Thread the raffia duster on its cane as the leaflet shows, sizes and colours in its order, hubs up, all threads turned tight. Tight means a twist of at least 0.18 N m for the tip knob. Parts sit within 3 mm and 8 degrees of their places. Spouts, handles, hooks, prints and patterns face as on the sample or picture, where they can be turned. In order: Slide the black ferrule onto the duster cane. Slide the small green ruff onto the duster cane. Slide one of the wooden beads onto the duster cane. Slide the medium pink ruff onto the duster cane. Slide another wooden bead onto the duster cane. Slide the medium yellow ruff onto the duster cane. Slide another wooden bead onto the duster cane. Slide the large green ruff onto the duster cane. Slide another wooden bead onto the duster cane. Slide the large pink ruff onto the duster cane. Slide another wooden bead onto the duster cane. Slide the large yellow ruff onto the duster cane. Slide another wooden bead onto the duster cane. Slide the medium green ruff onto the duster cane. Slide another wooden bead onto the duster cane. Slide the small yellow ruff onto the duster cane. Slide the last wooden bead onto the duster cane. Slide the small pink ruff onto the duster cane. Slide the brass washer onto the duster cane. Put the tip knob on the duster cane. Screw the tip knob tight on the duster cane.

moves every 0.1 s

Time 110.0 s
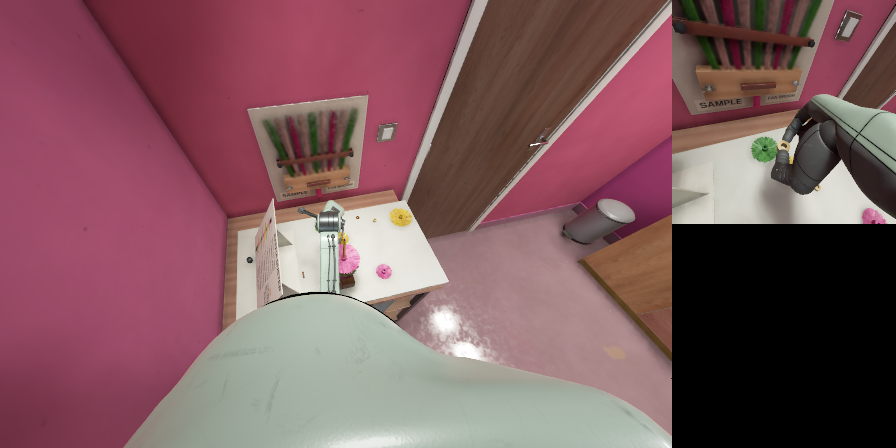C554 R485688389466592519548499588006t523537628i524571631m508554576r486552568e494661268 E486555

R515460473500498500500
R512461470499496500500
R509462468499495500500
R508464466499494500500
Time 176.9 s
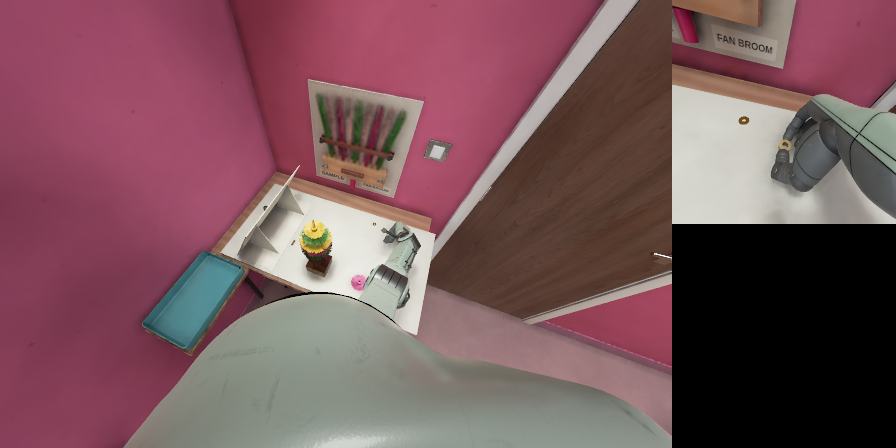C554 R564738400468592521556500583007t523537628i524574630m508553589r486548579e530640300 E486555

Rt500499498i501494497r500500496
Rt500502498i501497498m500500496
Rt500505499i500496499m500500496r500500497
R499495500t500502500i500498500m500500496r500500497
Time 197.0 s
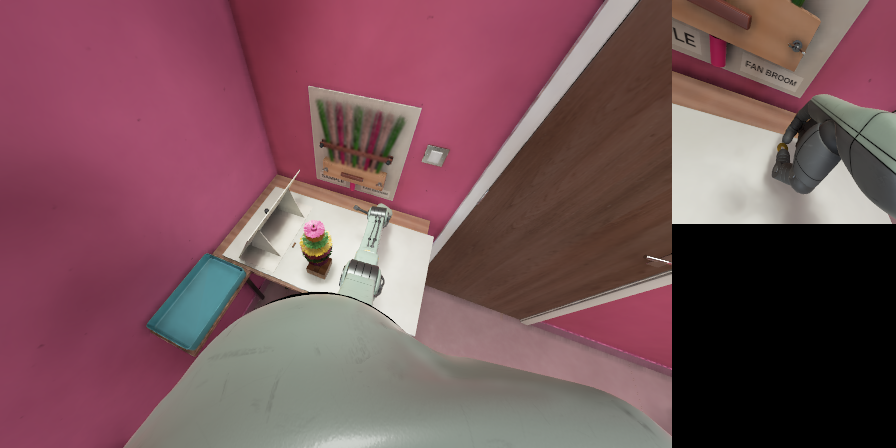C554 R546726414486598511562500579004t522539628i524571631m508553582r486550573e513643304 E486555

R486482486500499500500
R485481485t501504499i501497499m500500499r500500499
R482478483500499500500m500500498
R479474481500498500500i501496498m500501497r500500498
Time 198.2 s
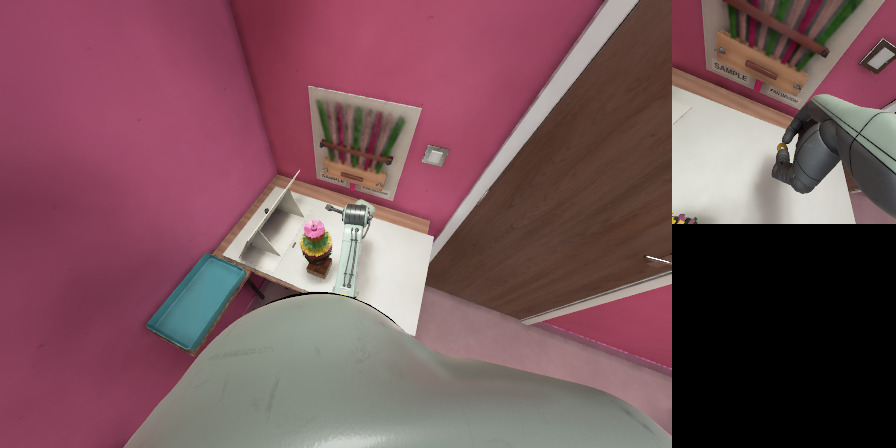C554 R516686386486598510553499585004t522539629i524571631m508552582r486550573e498660272 E486555

R474466477499494500500t500501499m500500503r500499503
R474469478499494501500i500499499m500500503
R474471478499494501500r500500502
R475472479499494501500t500502499
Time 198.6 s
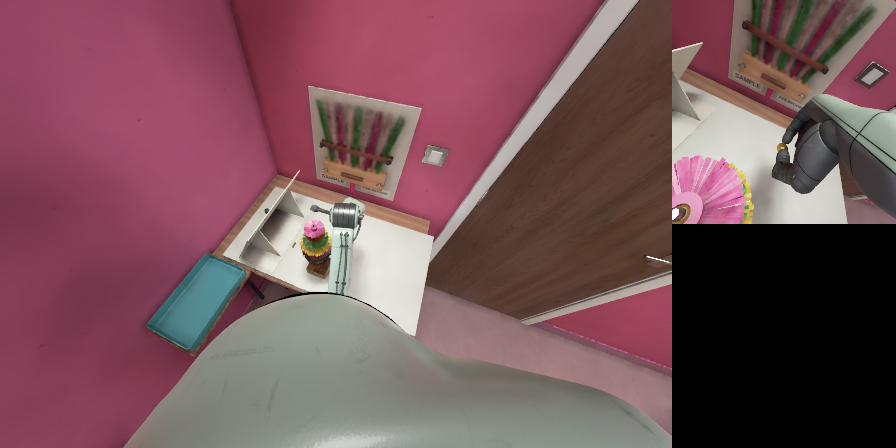C554 R506674376485598509547499588004t522539629i524571631m508552585r486549575e496661268 E486555

R475474480499494501500t500503499i500497499
R475475480499494500500t501504499i501496499m500501497r500501497
R476477480499493500500i501496498m500500496
R476478481499493501500r500500497
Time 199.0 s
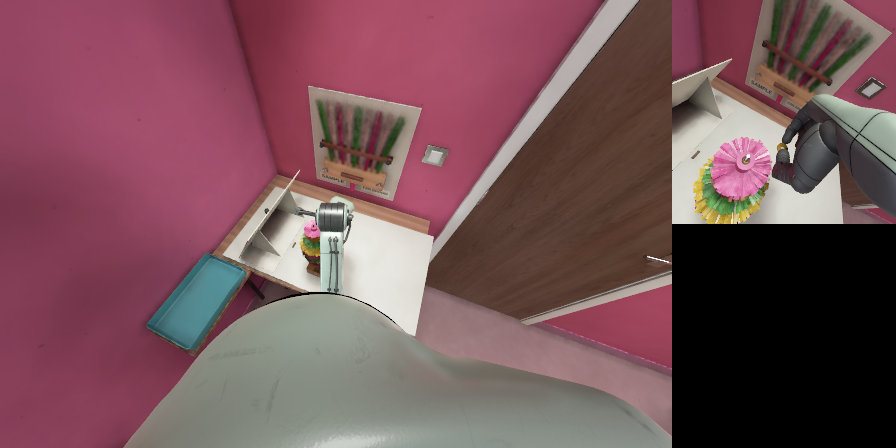C554 R494661366485599508538499593004t522539629i524571631m508553583r486550574e494661266 E486555

R477480483499494501500t500503499m500500497r500500497
R481483486499495500500i500498499m500501499r500500499
R485487489499496500500t500503499m500500501
R491493495499497501500m500500502r500500502
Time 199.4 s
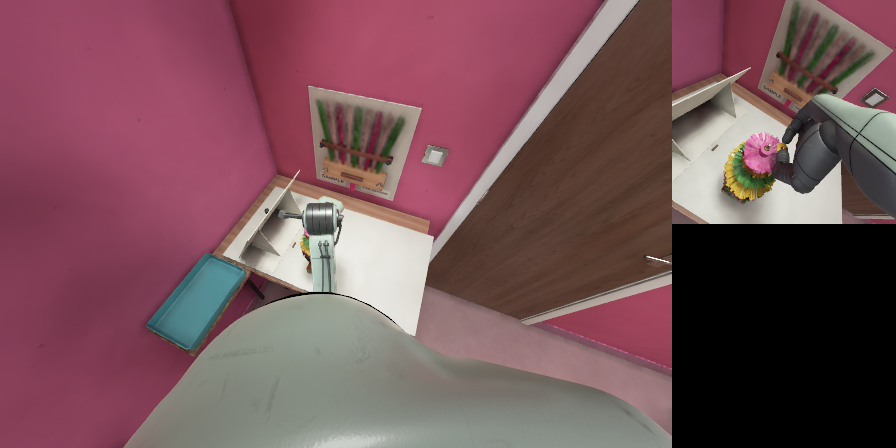C554 R486654359484599506531499595004t522539629i524571631m508553581r486550572e493661267 E486555

R497498499t500502499m500500502
Rm500500502r500499502
Ri500499500m500500502r500499502
R499500501m500500502
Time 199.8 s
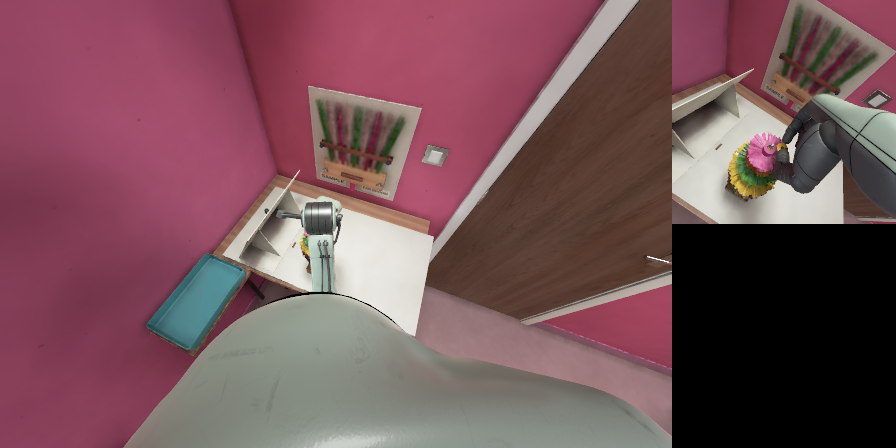C554 R484653358483598505529500596004t522539629i524571631m508552584r486549575e493661268 E486555

R494500502m500500502r500500502
R490501504
R491504504t500501499
R494507503t500501500
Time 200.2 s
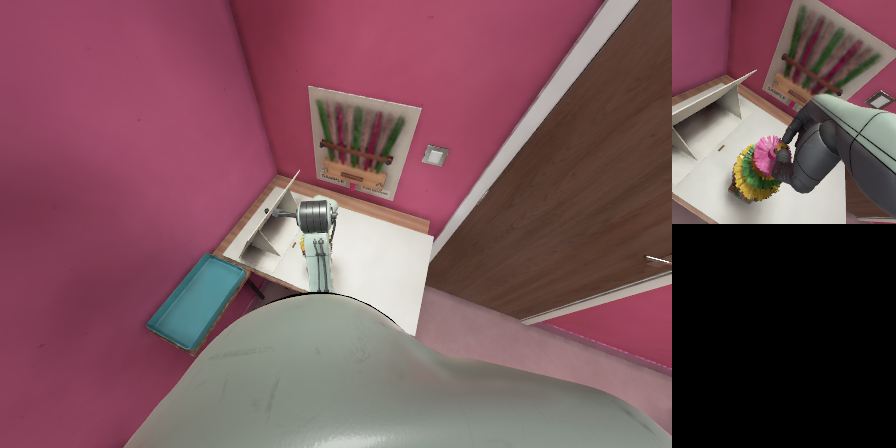C554 R481653360483598505529500596003t522539629i524571631m508552585r486549576e492661268 E486555

R497509501t500501500i500499500
R499509499t500499500i500501500
R500505499
Rt500498500i500502500
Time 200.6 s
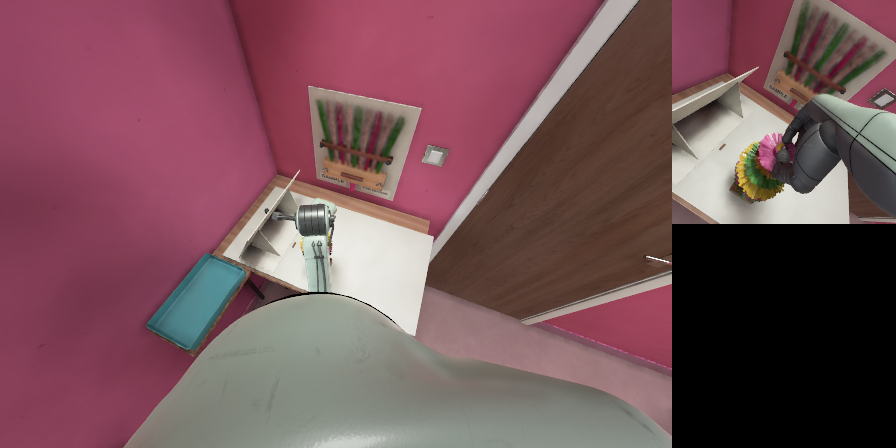C554 R480657360483598505529500596004t522539629i524571631m508552586r486549576e492661266 E486555

Rt500496500i499506499m500500502r500500501
Rt500493500i499508499r500500502
Rt500495500m500500503r500500503
Rt500499500i500501500
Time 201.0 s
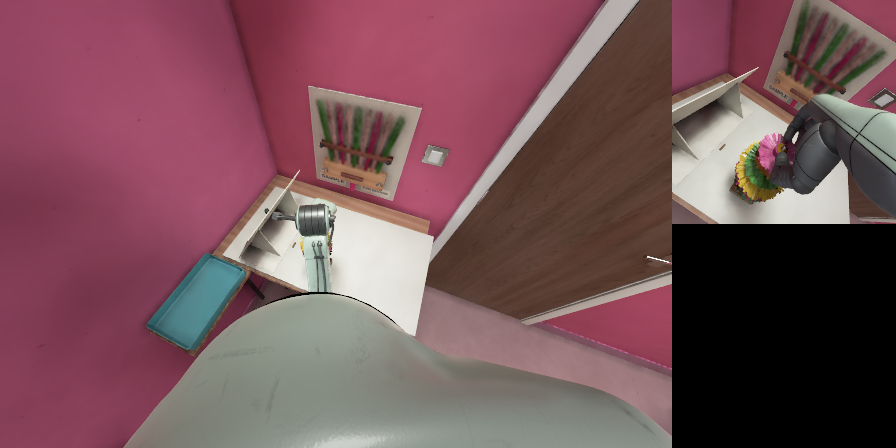C554 R480657360483598505529500596013t522533629i523578630m508552587r486549578e492661266 E486555

R507498498t500499500i500502500
R516494496t500495500i499505500m500500501
R527496494500500499500i499506500
R536502493499499498500t500496500
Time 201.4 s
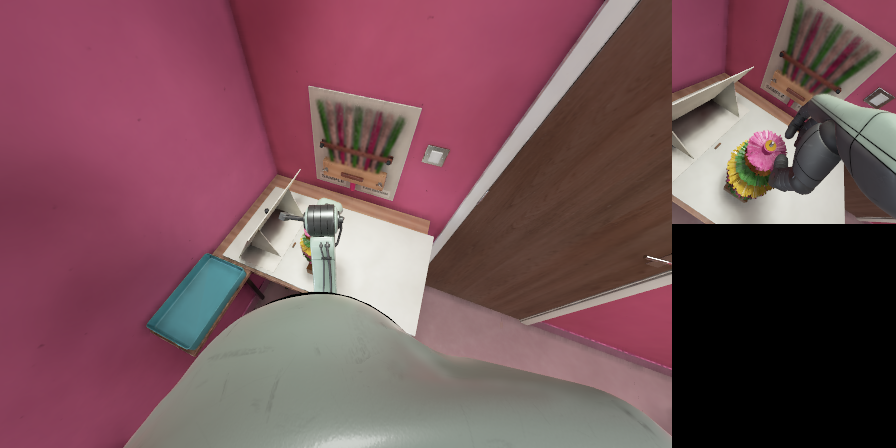C554 R487655358484599505529500596020t522529629i523584631m508552589r486549579e494661265 E486555

R541510494499498496500
R541519496499498494500
R539524497498497494500
R538525498498497494500
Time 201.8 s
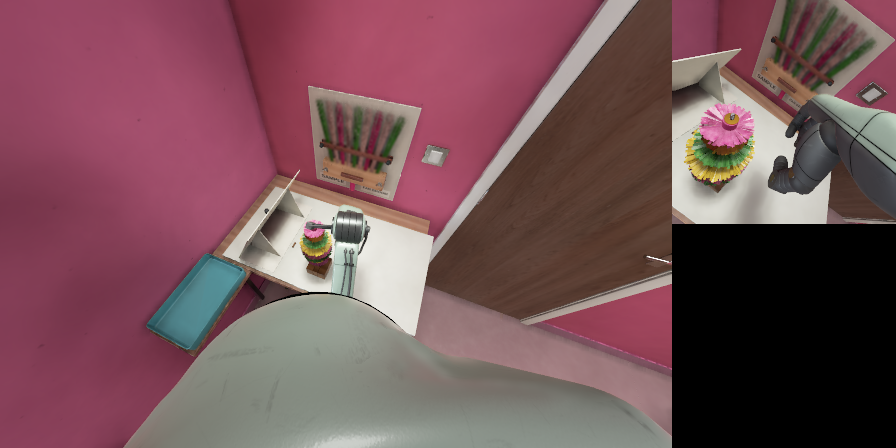C554 R505663356490600502525500597022t522528629i522585631m508552590r486549580e496662260 E486555

R540525498499498493500
R540524498499498493500
R538524497499497494500
R537524498499497494500
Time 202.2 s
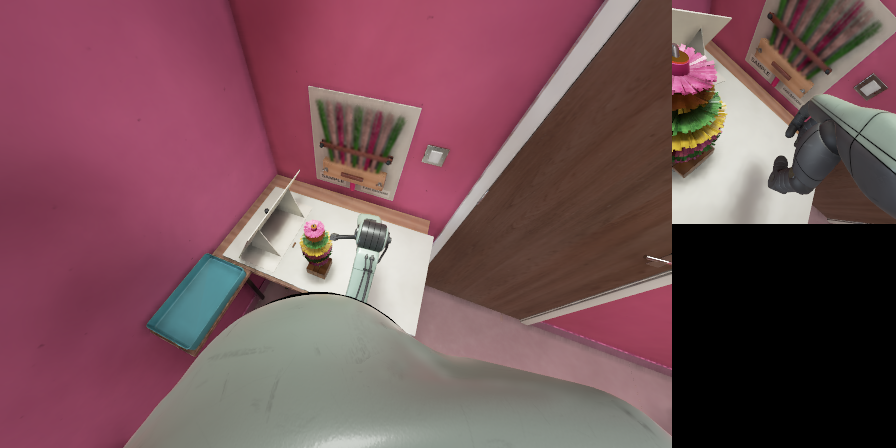C554 R523674355499600500521500598022t522528629i522585631m508552590r486549580e498663256 E486555

R532520498499498494500
R523514499500499496500
R513508499500499497500
R505503499
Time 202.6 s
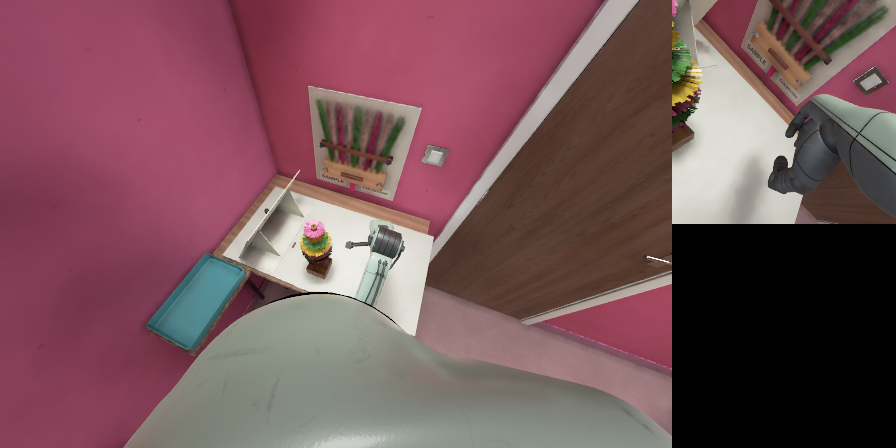C554 R534680354504600499519500598022t522528629i522585631m508552590r486549580e498663255 E486555

hold
hold
hold
B497500503
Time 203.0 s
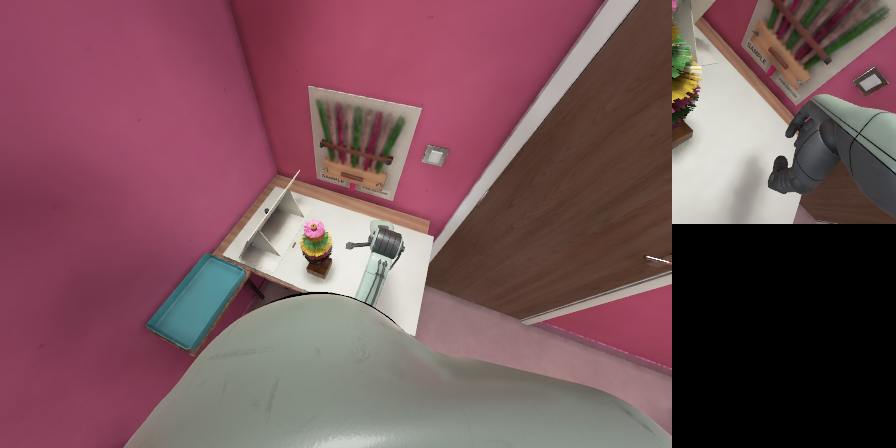C554 R534681354506600499519500598022t522528629i522585631m508552590r486549580e498663255 E486555

B488500511
B477500523
R500498497 B467499534
B458498543
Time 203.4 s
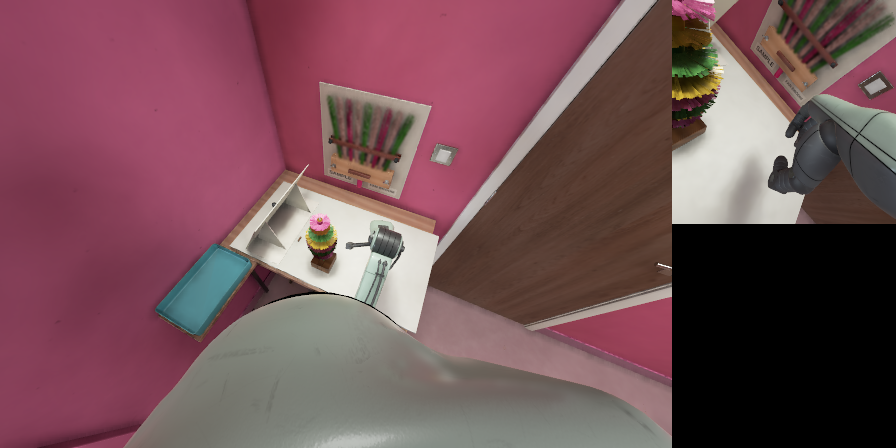C555 R534681354506600499519500598022t522528629i522585631m508552590r486549580e498663254 E486555

R499499498 B451498549
B446498552
B444497554
B444497555
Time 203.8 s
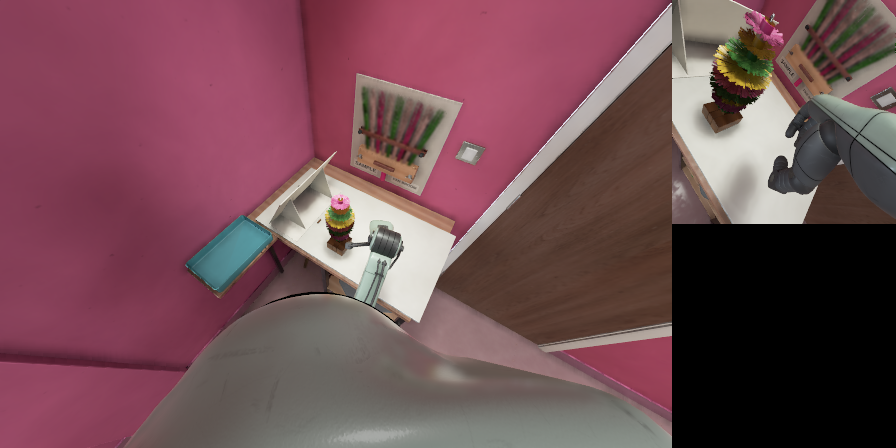C554 R534681354506600499519500598022t522528629i522585631m508552590r486549580e498663255 E486555

B447497552
B452498546
B459498539
B468499531
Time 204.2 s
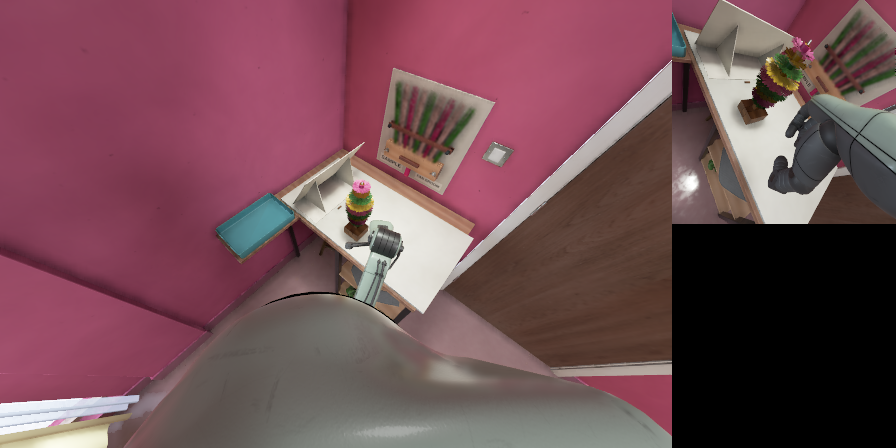C554 R534680355506600499519499598022t522528629i522585631m508552590r486549580e498663256 E486555

B479499521
R500501502 B490499510
R501501502 B501500505
B511500509
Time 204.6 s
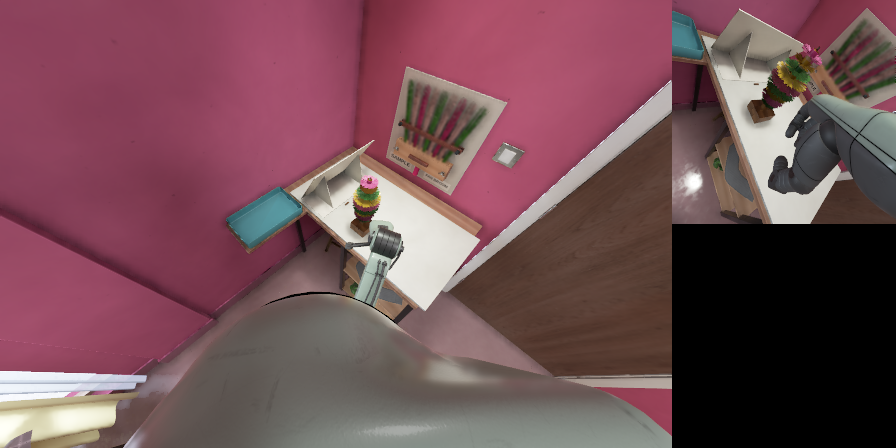C554 R534680354506600500519499598022t522528629i522585631m508552590r486549580e498663256 E486555

B521500519
B530500528
R498501502 B538501537
B546501544
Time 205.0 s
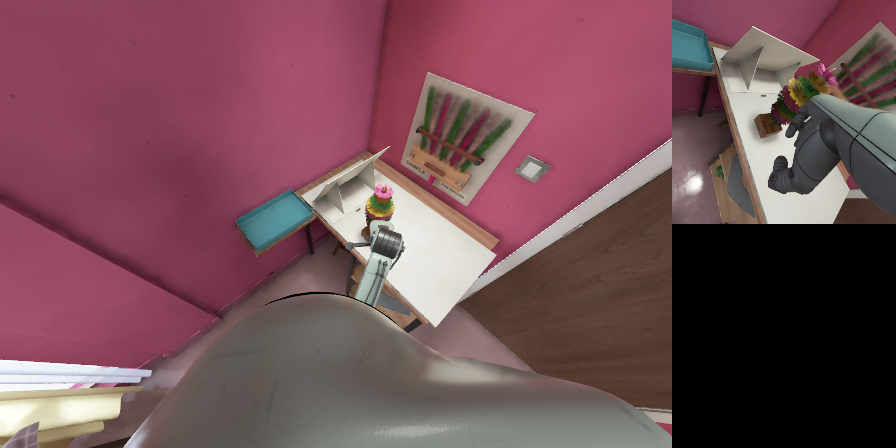C554 R534680354506600499519499598022t522528629i522585631m508552590r486549580e497663258 E486555

R498501502 B551502547
B555502551
B558503553
B560503554
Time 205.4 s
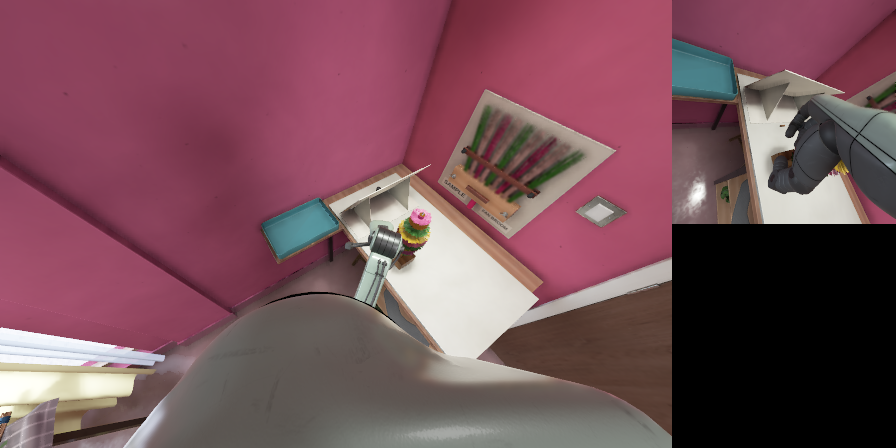C554 R534681354506600499519500598022t522528629i522585631m508552590r486549580e498663255 E486555

B558503553
B556503550
R499499499 B552503547
B547502541
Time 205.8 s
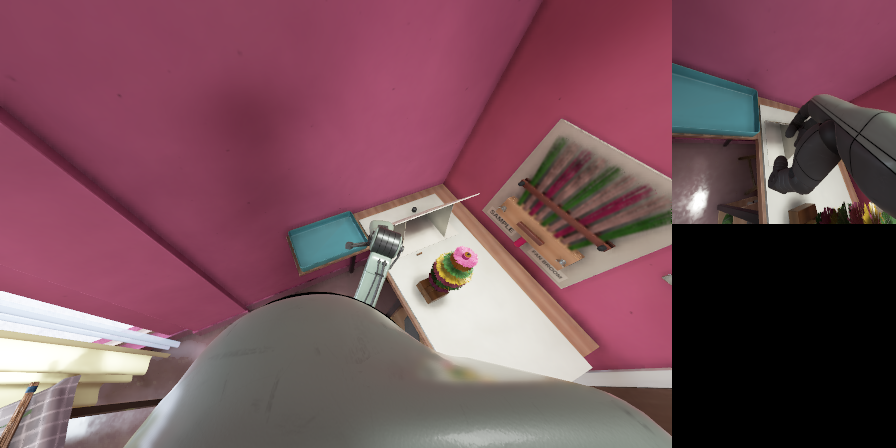C554 R534681354506600499519500598022t522528629i522585631m508552590r486549580e497663257 E486555

B540502534
R501499498 B532501528
B523501520
B513501512
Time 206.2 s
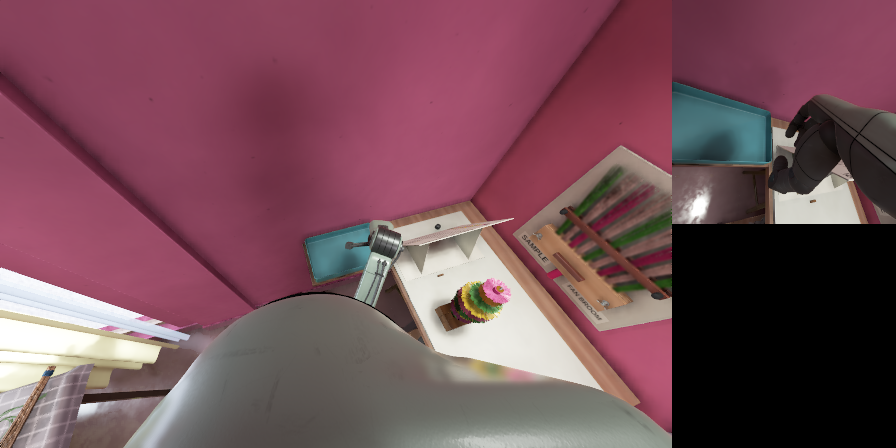C555 R534681354506600499519500598022t522528629i522585631m508552590r486549580e499663254 E486555

R502499497 B506501503
B507501494
B515500485
B525500477
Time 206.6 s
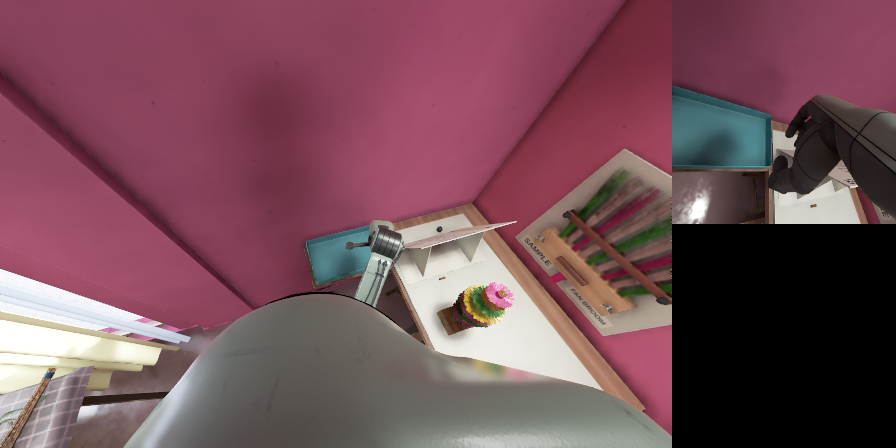C554 R534680355506600499519500598022t522528629i522585631m508552590r486549580e498663257 E486555

B535500470
B543499462
B549498456
B553498453
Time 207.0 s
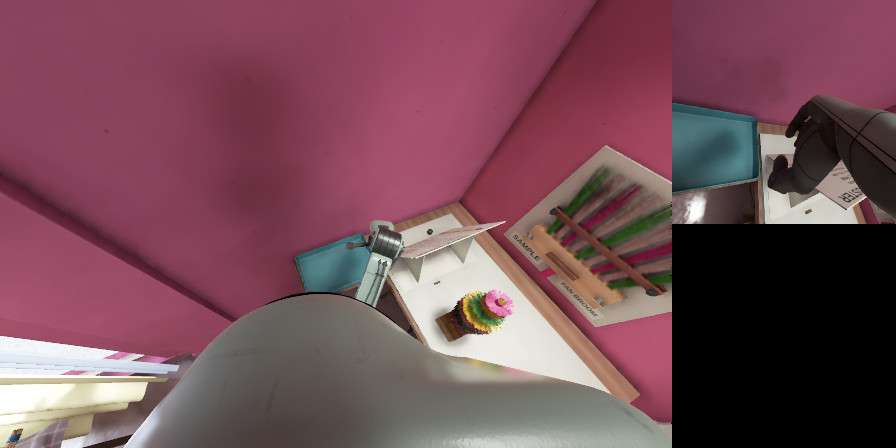C554 R535681354506600499519500598022t522528629i522585631m508552590r486549580e499663257 E486555

R502500500 B556498452
B558497449
B559497449
B557497453
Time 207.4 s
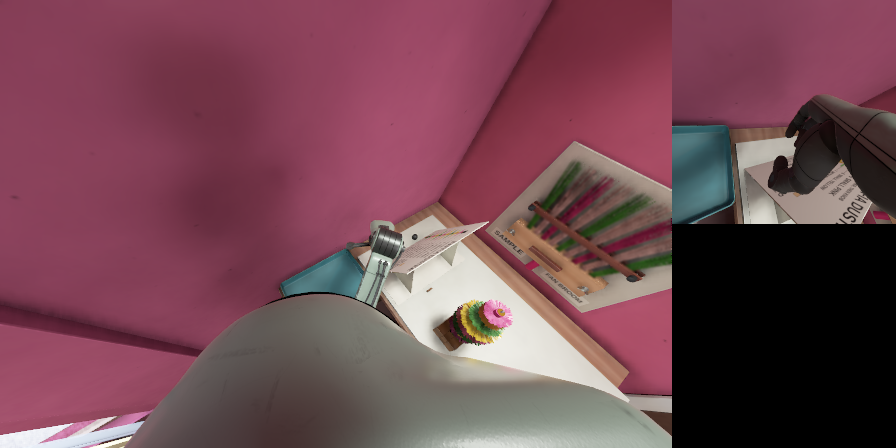C554 R535681354506600499519500598022t522528629i522585631m508552590r486549580e499663255 E486555

B553498456
B547498461
B540498466
R500499498 B532499473
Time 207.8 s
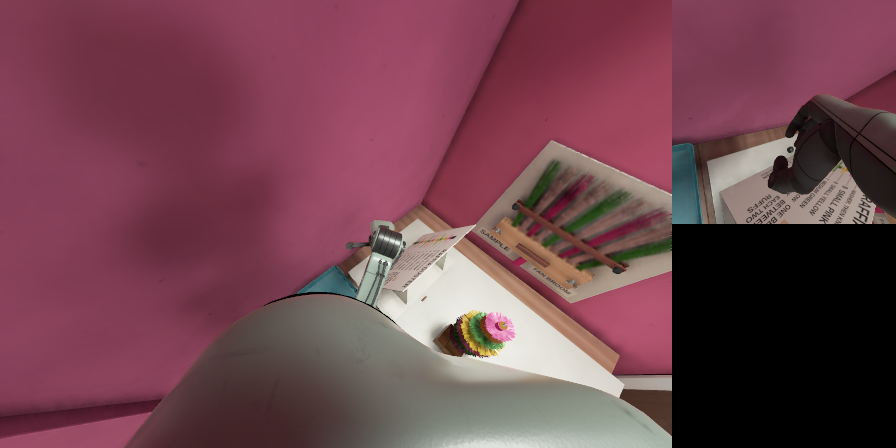C555 R535681354506600499519500598022t522528629i522585631m508552590r486549580e498663254 E486555

B523499481
R499499498 B514499489
R499499498
hold
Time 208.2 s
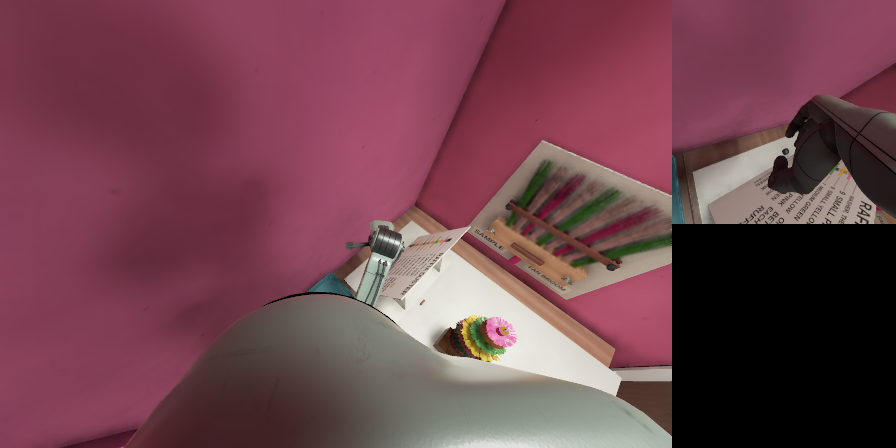C555 R534681354506600499519500598022t522528629i522585631m508552590r486549580e498663254 E486555

hold
hold
hold
B500500500
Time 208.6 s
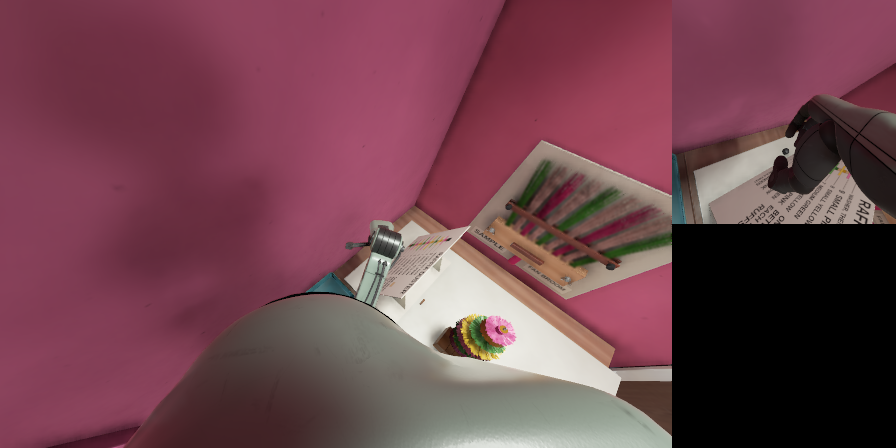C554 R534681354506600499519500598022t522528629i522585631m508552590r486549580e498663255 E486555

E490500
E466500
E433500
E401500
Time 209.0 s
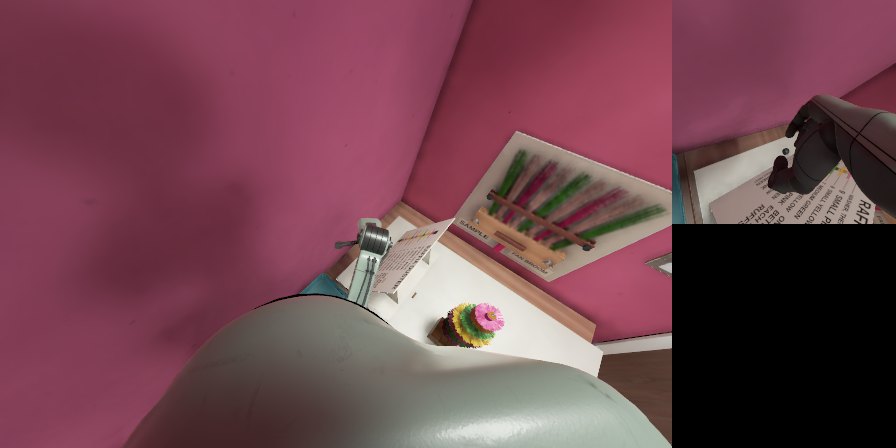C554 R519681358506600500506500600022t522528629i522585631m508552590r486549580e496663255 E479555

E376500
E362500
E361500
E372500
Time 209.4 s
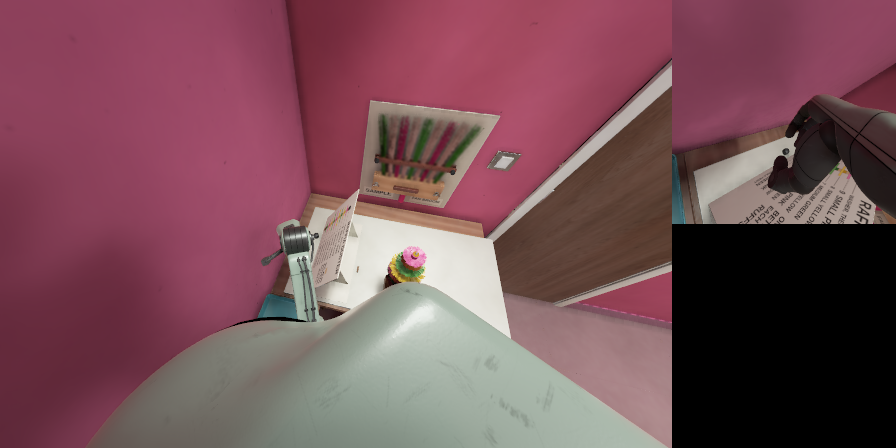C554 R448681350505600503452500587022t522528629i522585631m508552590r486549580e484663250 E446555

E396500
E430500
hold
hold
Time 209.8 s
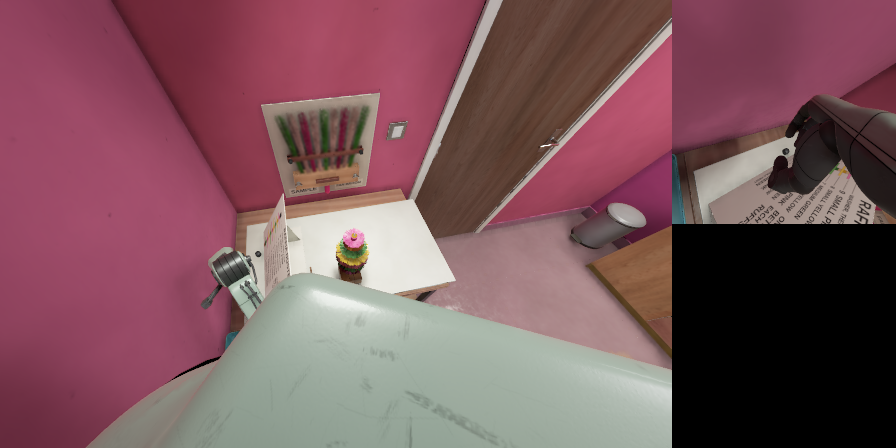C554 R409681325504600505423500564022t522528629i522585631m508552590r486549580e479663245 E425555

hold
hold
hold
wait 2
R499508508501502499500
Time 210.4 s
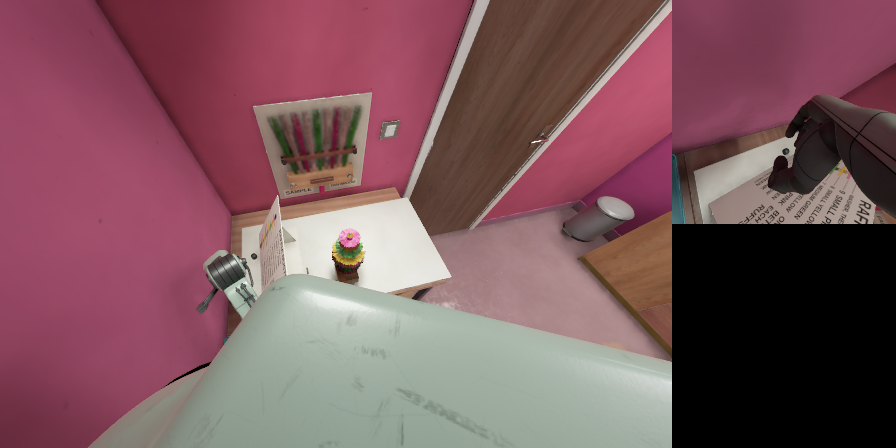C554 R408681323503600505422500563022t522528629i522585631m508552590r486549580e479663244 E424555

R497518518501505499500
R494526527502508499500
R494531534503510498500
R494535536503510497500
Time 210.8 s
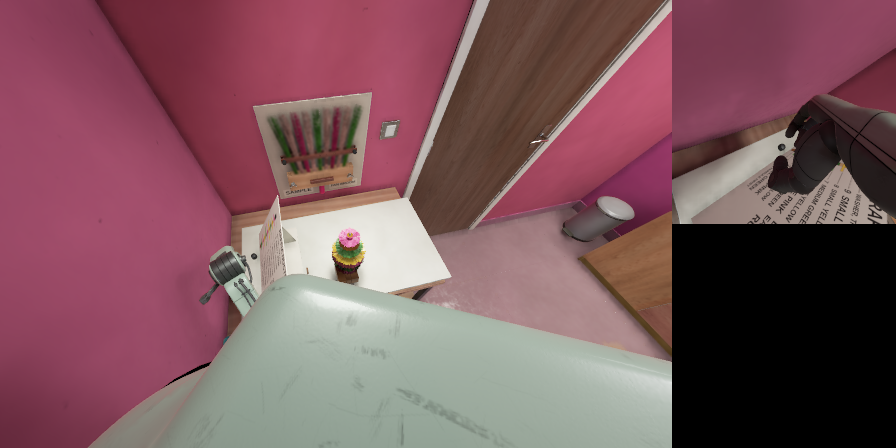C554 R406692334507600506429501571022t522528629i522585631m508552590r486549580e476662248 E424555

R493535536503510497500
R493535536504510497500
R493535536504510497500
R493535536503510498500
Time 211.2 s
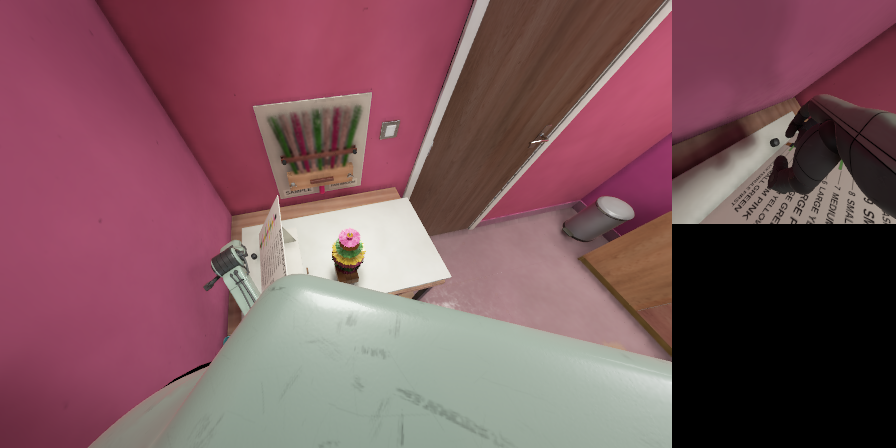C554 R404705348512599508440501580022t522528629i522585631m508552590r486549580e469660256 E424555

R493534536503510498500
R494532534504510497500
R494530531503509497500
R494529526503507498500
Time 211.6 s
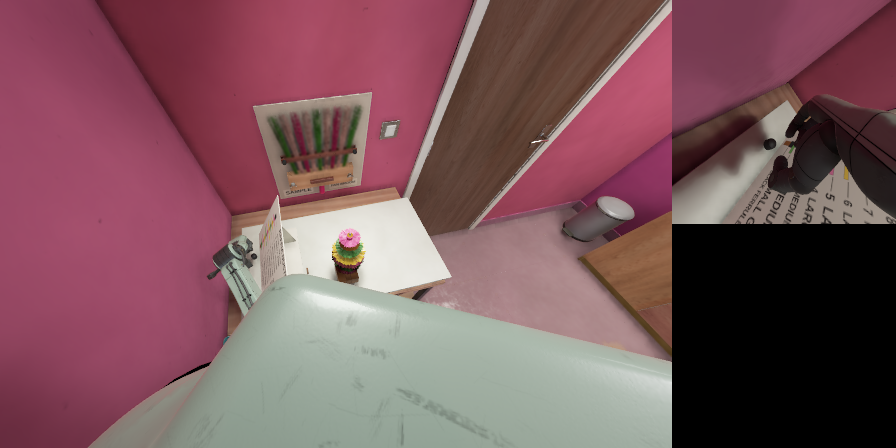C554 R402720364518598508452501588022t522528629i522585631m508552590r486549580e461655268 E424555

R495530521502505499500
R496528514502503500500
R498522509
R499514504501500500500
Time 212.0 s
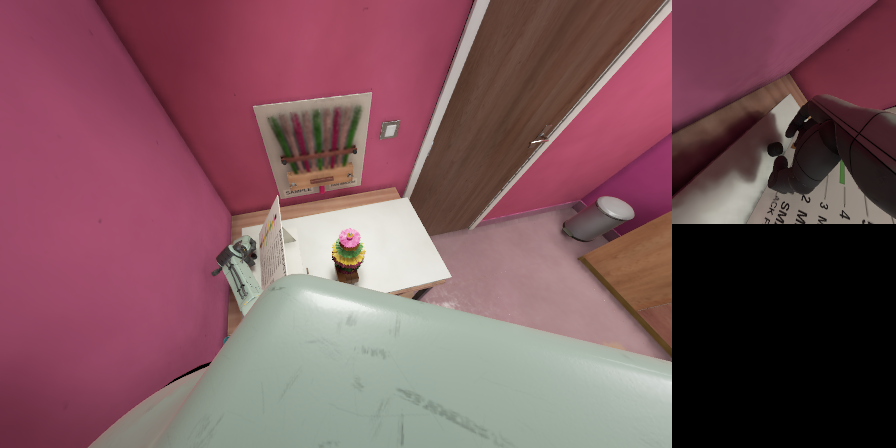C554 R400734372521597509458500591022t522528629i522585631m508552590r486549580e454650276 E424555

R499506501
hold
R500500499
hold
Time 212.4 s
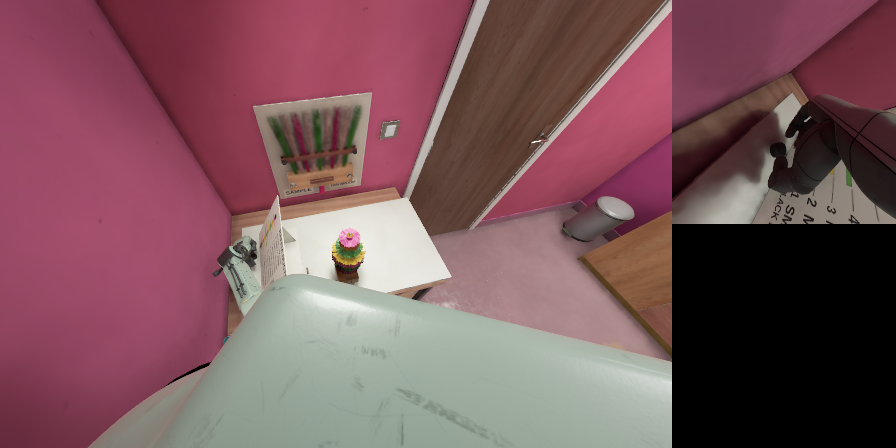C554 R400736373521597509458500591022t522527629i522585631m508552590r486549580e454649277 E424555

R502503502
R503509506
R503512507
R502512506
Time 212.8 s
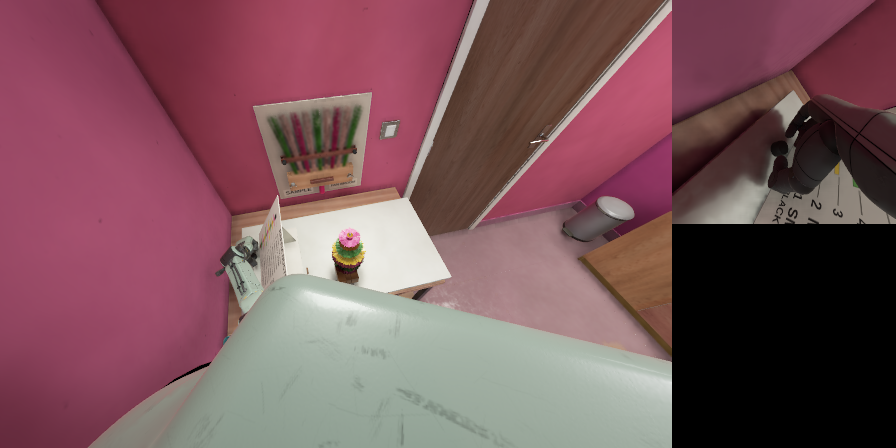C554 R401739375521597509458500591022t522527629i522585631m508552590r486549580e452648280 E424555

R501510503t500504500i500496500
R501509500t500507500i501493500
R500506500t500510500i501495500
Rt500502500i501495500
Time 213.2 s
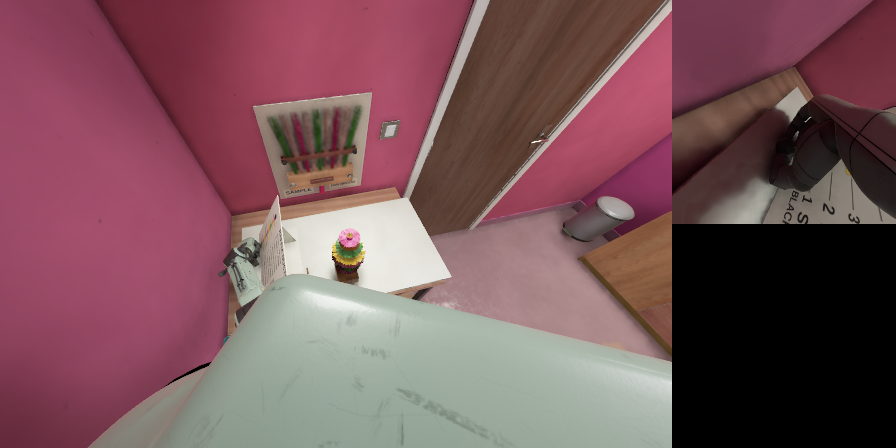C554 R401743375521597509458500591013t522534629i523579631m508552590r486549580e451645283 E424555

R500500500i500495500
Rt500495499i500498499
Rt500500499i500498499m500500497r500500498
Rt501504498i501497498m500499496r500500496
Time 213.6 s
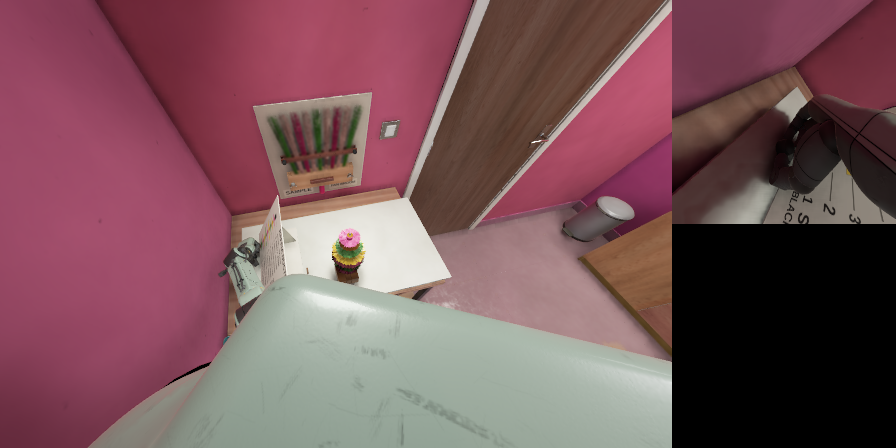C554 R401743375521597509458500591014t522532628i523577630m508552589r486549579e451645283 E424555

Rt501506499i501494498
Ri501494498m500500496r500500497
Rm500500496r500500497
R500492500t500502500i501497500m500500496r500500497
